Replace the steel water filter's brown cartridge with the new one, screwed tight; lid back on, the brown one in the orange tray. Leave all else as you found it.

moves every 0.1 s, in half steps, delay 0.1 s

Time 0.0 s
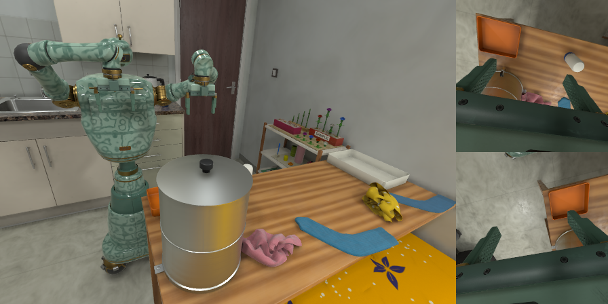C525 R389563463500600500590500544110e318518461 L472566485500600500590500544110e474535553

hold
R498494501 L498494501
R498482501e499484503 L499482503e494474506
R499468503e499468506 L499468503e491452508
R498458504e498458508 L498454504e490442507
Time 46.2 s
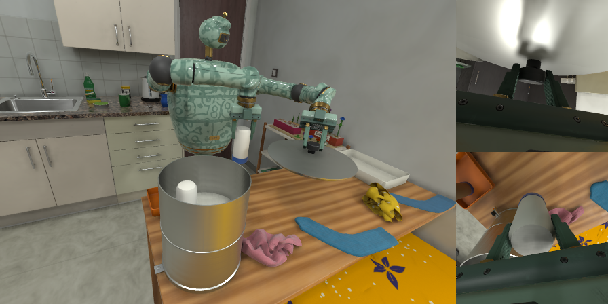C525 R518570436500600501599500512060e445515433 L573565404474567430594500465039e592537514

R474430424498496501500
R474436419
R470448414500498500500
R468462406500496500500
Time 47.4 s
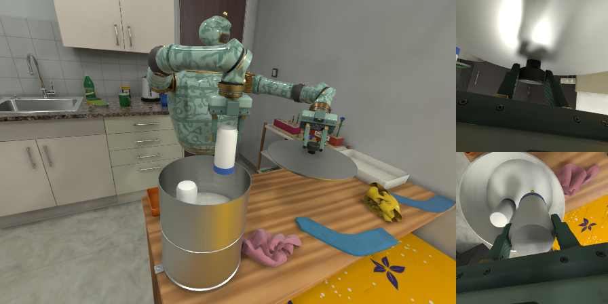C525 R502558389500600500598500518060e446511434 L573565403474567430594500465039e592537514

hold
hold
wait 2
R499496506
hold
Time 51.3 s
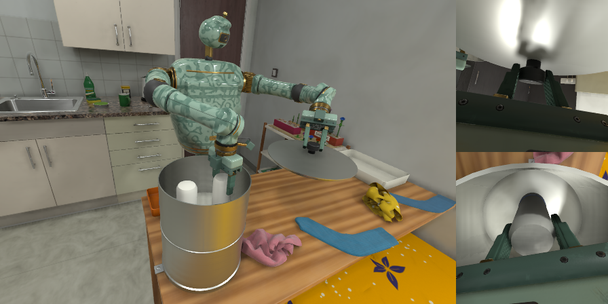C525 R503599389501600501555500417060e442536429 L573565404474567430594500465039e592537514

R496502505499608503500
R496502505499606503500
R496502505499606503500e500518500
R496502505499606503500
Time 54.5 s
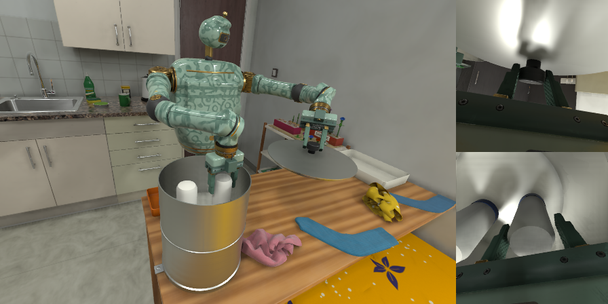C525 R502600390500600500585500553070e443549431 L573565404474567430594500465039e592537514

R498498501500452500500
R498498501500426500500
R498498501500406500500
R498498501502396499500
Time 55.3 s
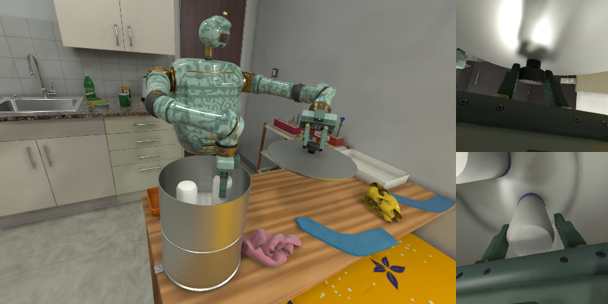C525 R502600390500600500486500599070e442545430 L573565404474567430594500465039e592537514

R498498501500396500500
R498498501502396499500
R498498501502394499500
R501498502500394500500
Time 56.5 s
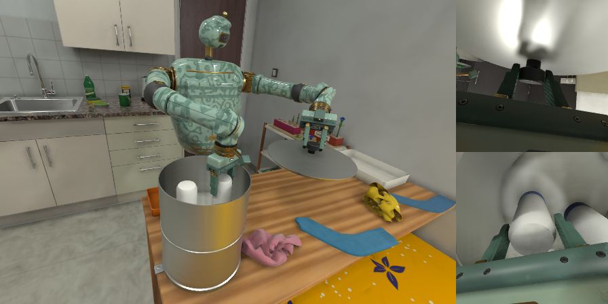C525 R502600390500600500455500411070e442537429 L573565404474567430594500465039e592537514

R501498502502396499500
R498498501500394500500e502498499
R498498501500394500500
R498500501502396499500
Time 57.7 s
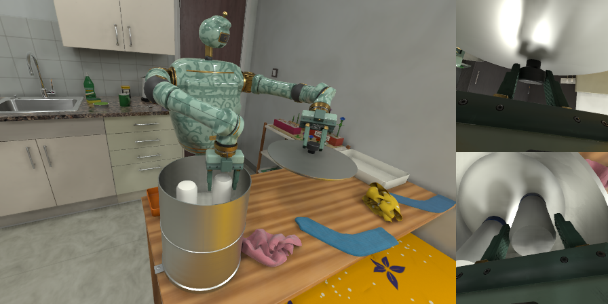C525 R502600390500600500596500527070e443533429 L573565404474567430594500465039e592537514

hold
hold
hold
hold
hold
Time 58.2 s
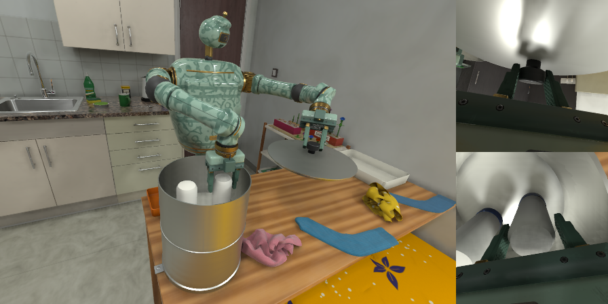C525 R502600389499600500594501535070e444533430 L573565404474567430594500465039e592537514

R498498501
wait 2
R498498501499500498460
R498498501499500498460
R498498501500500500460
R498498501500500500490
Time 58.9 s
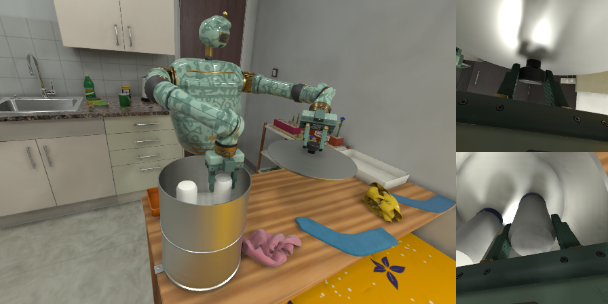C525 R502600389500600500594500535061e443533429 L573565404474567430594500465039e592537514

R498498501500512500490
R498498501500532500490
R498498501500560500500
R498500501500586500500
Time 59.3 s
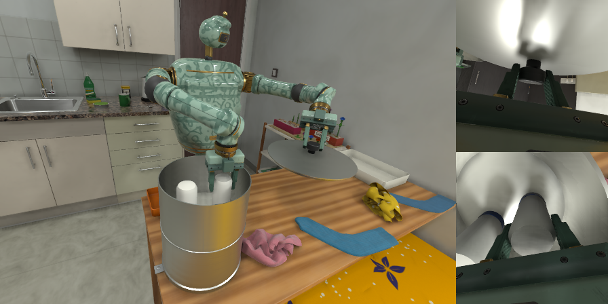C525 R502600389500600500598500518061e443533429 L573565404474567430594500465039e592537514

R498500501500600500500
R498500501500604500500e497512499
R497500499498606501500
R497500499498606501500
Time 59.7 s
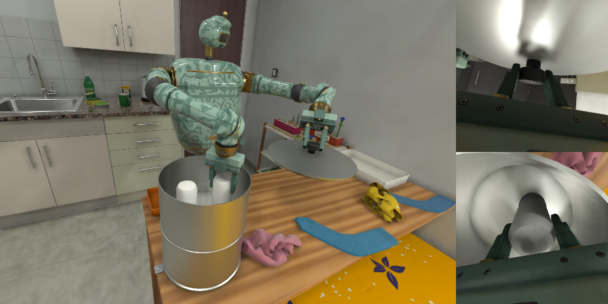C525 R503600389500600500583500445061e443535429 L573565404474567430594500465039e592537514

R496500501498604501500
R496500501498606501500
R497500502498606501500
R497500502498604501500
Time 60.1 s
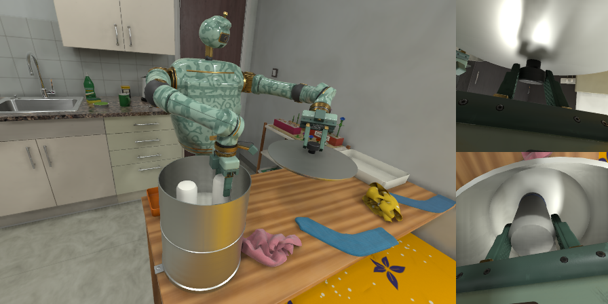C525 R503600389501600501517501401061e443536429 L573565404474567430594500465039e592537514

R497500502499604503500
R497500502499606503500
R495500503499606503500
R495500503499606503500
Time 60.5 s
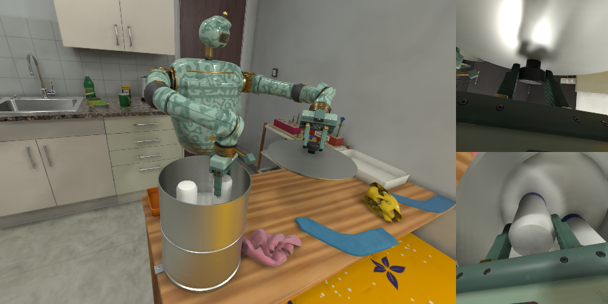C525 R503600389501600500441501420061e442538429 L573565404474567430594500465039e592537514

R495500503499606503500e500514500
R496500505499604503500
R496500505499604503500
R496500505501606504500
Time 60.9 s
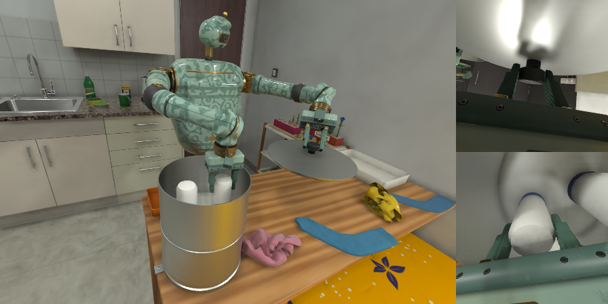C525 R503600389501600500401501487061e441540429 L573565404474567430594500465039e592537514

R498500504501606504500
R498500504502606503500
R498500504502604503500
R498500504501604502500
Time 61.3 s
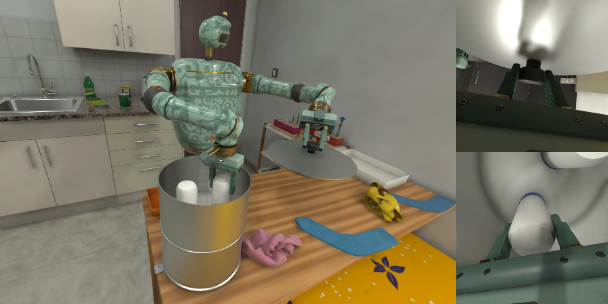C525 R502600389501600499423501563061e441542429 L572565404474567430594500465039e592537514

R498500504501606502500
R498500504501606502500
R499500503501604502500
R499500503501604502500
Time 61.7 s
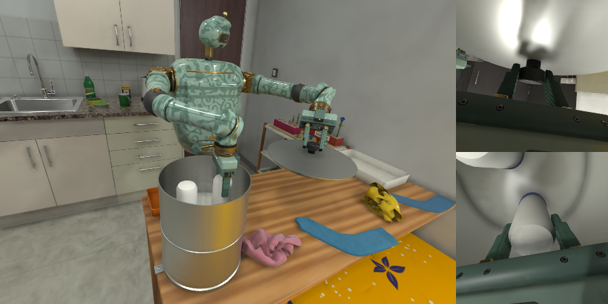C525 R502600389501600499483501598061e441544429 L573565404474567430594500465039e592537514

R499500503503606501500e508518505
R499500503503606501500
R499500503502592499500
R499500503500572500500
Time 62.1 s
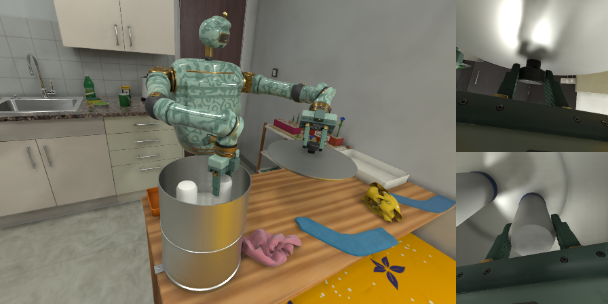C525 R502600389500600499566501575061e442548430 L573565404474567430594500465039e592537514

R499500503500546500500
R499500503500518500500
hold
hold
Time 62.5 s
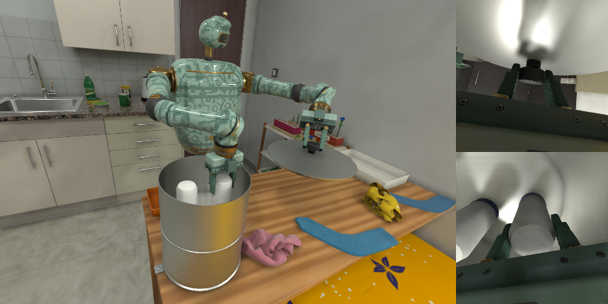C525 R502600389500600500584500554061e442549430 L573565404474567430594500465039e592537514

R498500501502500499510
hold
hold
R500498500500500500500
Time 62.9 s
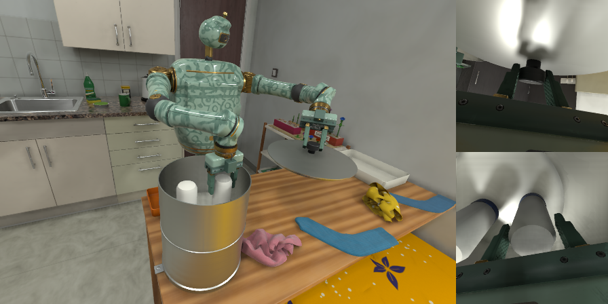C525 R502601389500600500584500554071e442549430 L573565404474567430594500465039e592537514

R501498502500488500500
R499498503500470500500
R498498501500446500500
R498498501500422500500
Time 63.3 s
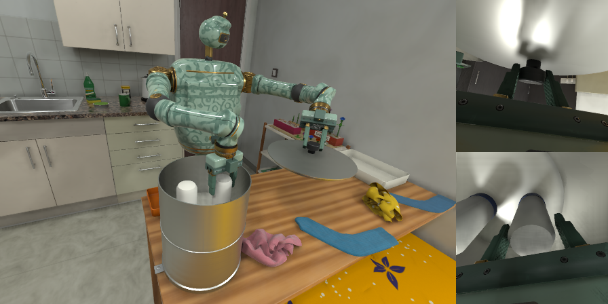C525 R502601389500600500574500567071e443548430 L573565404474567430594500465039e592537514

R498498501500406500500
R498498501500402500500
R499498503502404499500
R501498502502404499500
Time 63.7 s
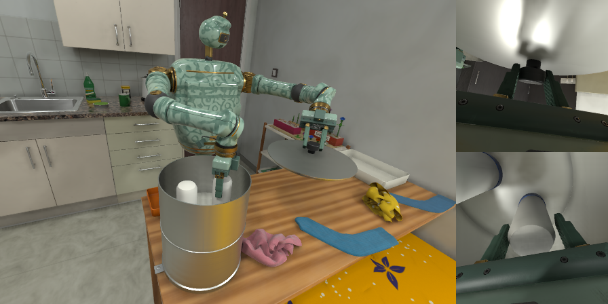C525 R502601389500600500504500600071e442545430 L573565404474567430594500465039e592537514

R500498500500404500500
R498498501500402500500
R498496501500404500500
R498498501500404500500
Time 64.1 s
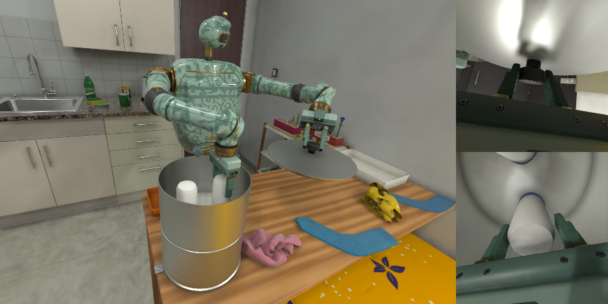C525 R502600389500600500443500582071e442543429 L573565404474567430594500465039e592537514

R498498501500404500500
R498498501500404500500
R499498503502414499500
R499498503502434499500
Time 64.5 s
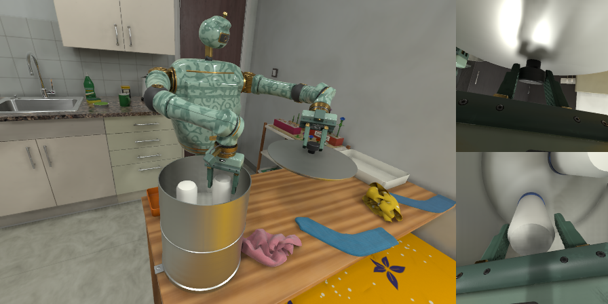C525 R502600390500600500401500516071e442540429 L573565404474567430594500465039e592537514

R500498500500458500500
hold
hold
R498498501500500500500
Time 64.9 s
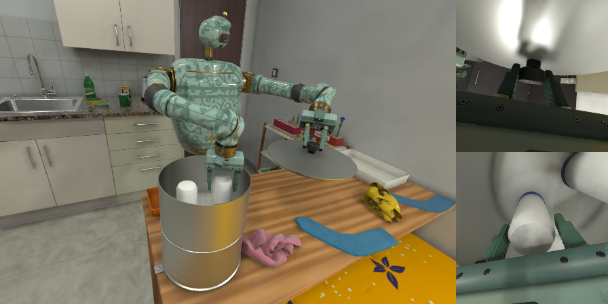C525 R502600389500600500400500497071e442539429 L573565404474567430594500465039e592537514

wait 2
R499500503500500500460
R499500503500500500460
R498500501500500500460
R498498501500500500490
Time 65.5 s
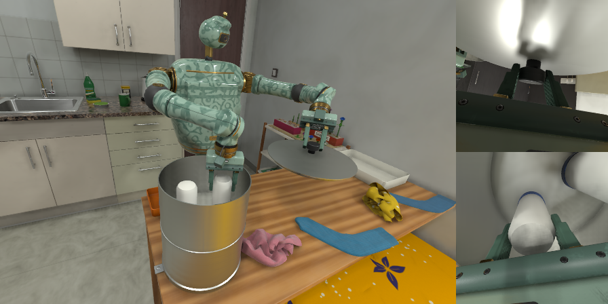C525 R502600389500600500400500497060e442539429 L573565404474567430594500465039e592537514

R498498501500512500490
R498500501500532500490
R498500501498558501500
R498500501498582501500e497514502
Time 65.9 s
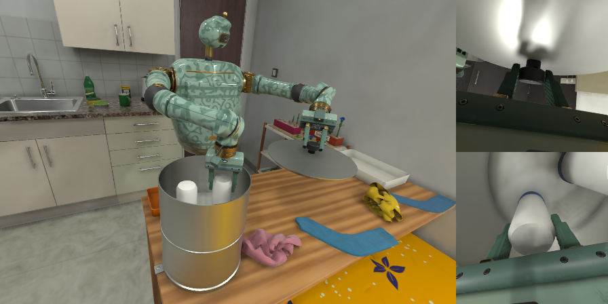C525 R502600389500600501402500522060e442540429 L573565404474567430594500465039e592537514

R498500501498596501500
R498500501498600501500
R498500501498600501500
R497500502498600501500
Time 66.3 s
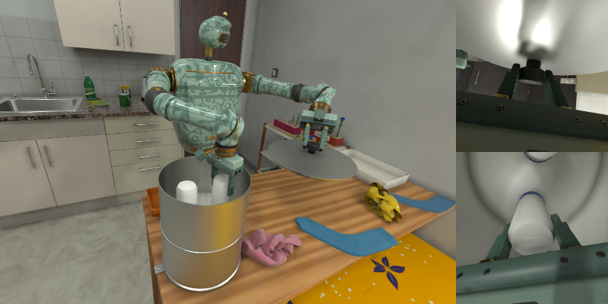C525 R503600389500600501434500575061e442542429 L573565404474567430594500465039e592537514

R496500501499606503500
R497500502499598503500
R497500502501590502500
R497500502500574500500
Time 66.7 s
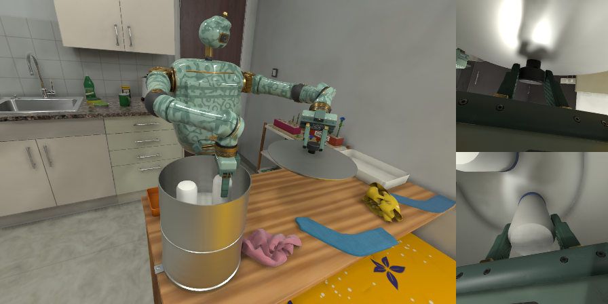C525 R503601389500600500487500599061e442544430 L573565404474567430594500465039e592537514

R497500502500568500500
R497500502500556500500
R497500502500540500500
R497500502500534500500
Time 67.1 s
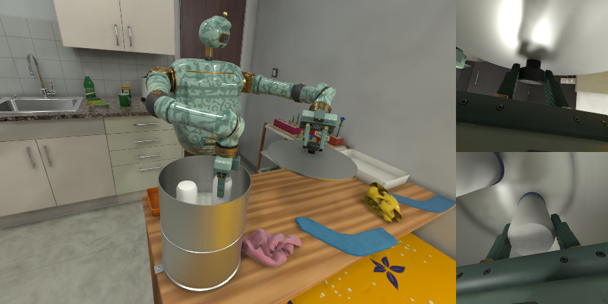C525 R503601389500600500518500598061e443545430 L573565404474567430594500465039e592537514

hold
hold
R497500502500524500512
hold
hold
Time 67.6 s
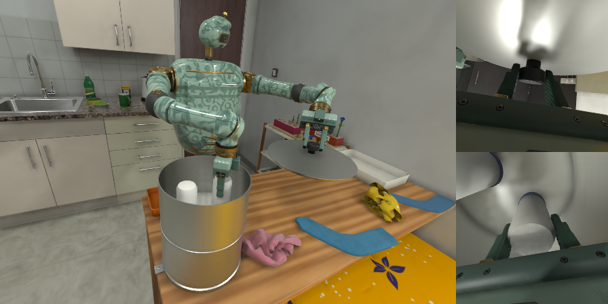C525 R502601389500600500522500598072e442545430 L573565404474567430594500465039e592537513

hold
R501496502
R501484502
R501468502
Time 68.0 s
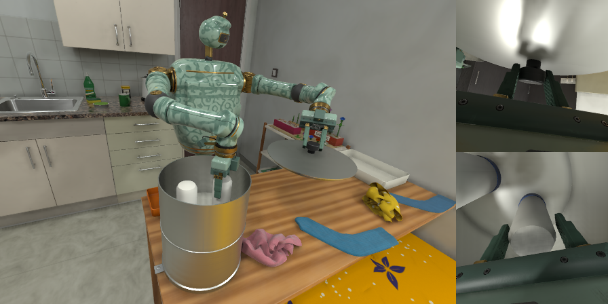C525 R502601389500600500529500596072e442546430 L572565404474567430594500465039e592537514

R498442501
R496420501 L497498502
R487408499 L487498499
R472410494 L471498495
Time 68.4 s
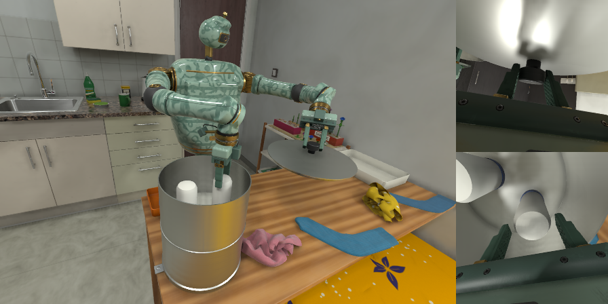C525 R502586389500600500530500595072e441536429 L572565404474567430594500465039e592537513

R442436488 L445496488
R413464480 L421496482
R399482477 L407496477
R397490477e417502497 L401496476e464484459
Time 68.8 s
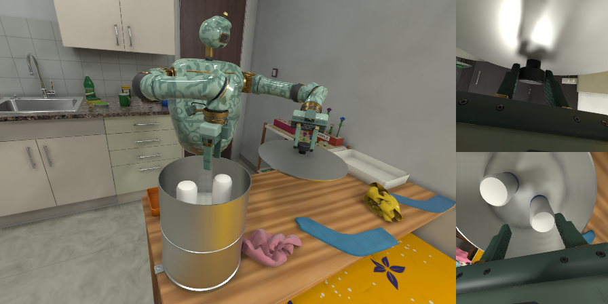C525 R491575387500600500530500595072e431531427 L562565401474567430594500465039e589536510

R398490478e422504501 L399496477e458484458
R400490479 L400498479e455490460
R400490479 L399496477e447488456
R398490478 L401496476e444486458
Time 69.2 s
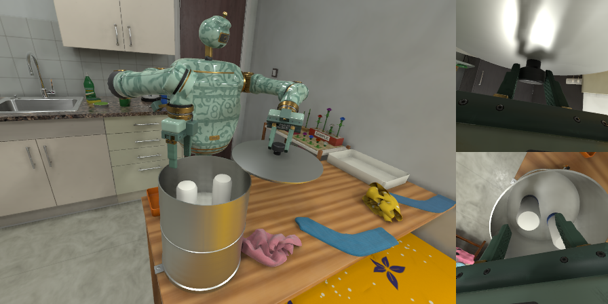C525 R468572381500600500530500596072e413530427 L539565395474567431594500465039e580534501

R400490479 L402496478
R400490479 L401496476
R400488479 L402496478
R398488478 L400496479
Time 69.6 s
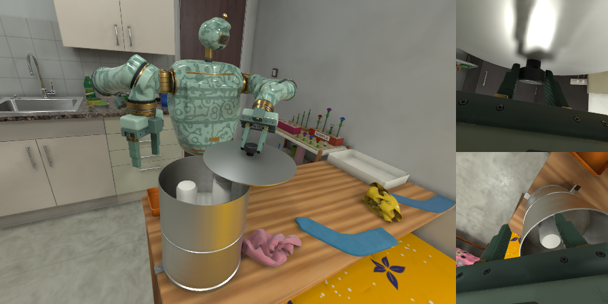C525 R443570375501600500530500596072e397529431 L515565389473567431594501465039e562531489

R398490478 L399496477497500499500
R402490478 L404500477
R406492480 L423520484
R416490481 L445538488
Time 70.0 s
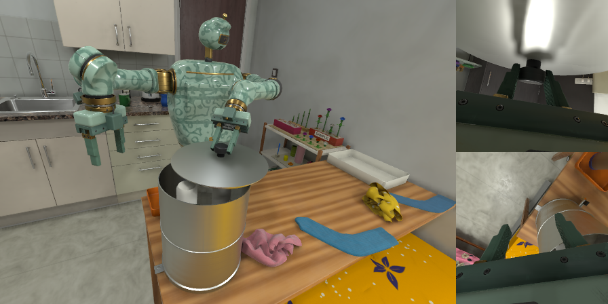C525 R423569371501600500530500596072e391528434 L495566384474567430594500465039e547531484

R442492488 L475540495e467516493
R464494492 L496532501
R484496498 L504524502
R497500502 L504520502
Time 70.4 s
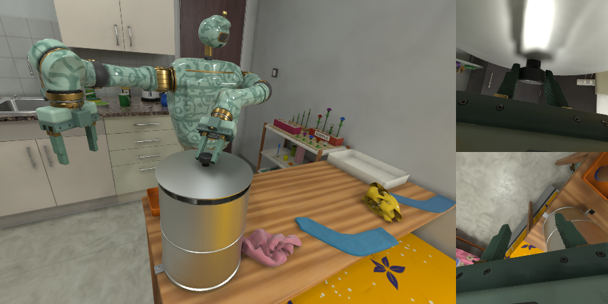C525 R409567367501600500530500596072e388526435 L487574382474567430594500465039e539536483

L501514502
L501514502
hold
hold
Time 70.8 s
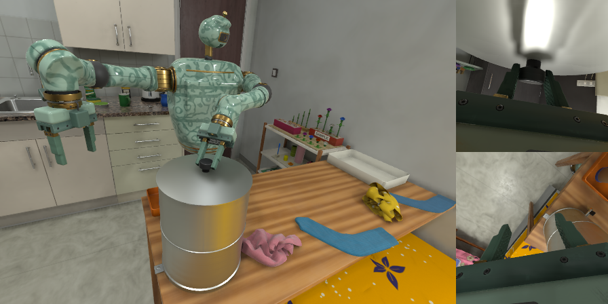C525 R408567367500600500530500596072e387526436 L488578382474567430594500465039e539538483

hold
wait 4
R503498501
hold
hold
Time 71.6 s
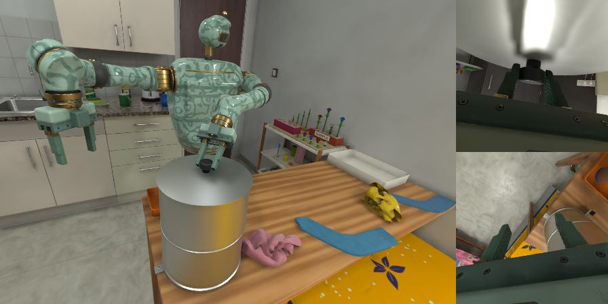C525 R409567367500600500530500596072e388526435 L488578382474567430594500465039e539538483

hold
L500500500500500500540
L500500500500500500540
L498500501501500502539
hold
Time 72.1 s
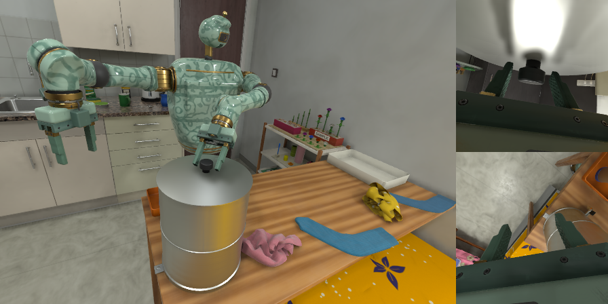C525 R409567367500600500530500596072e388526435 L488578382474567430594500465076e539538483

L499500503500500500500
hold
L502492503
L503480505
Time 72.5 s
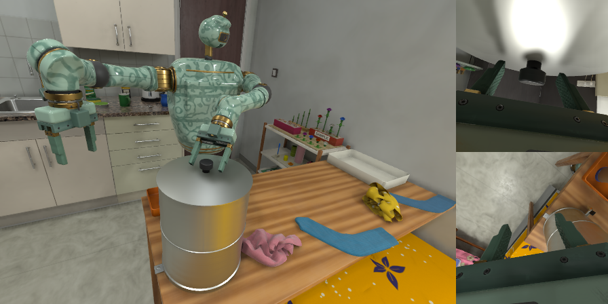C525 R409567367500600500530500596072e388526435 L488578382473567430594500465084e539538483

L507462515
L512440526
L523434540
Re502500499 L543446555e582456523
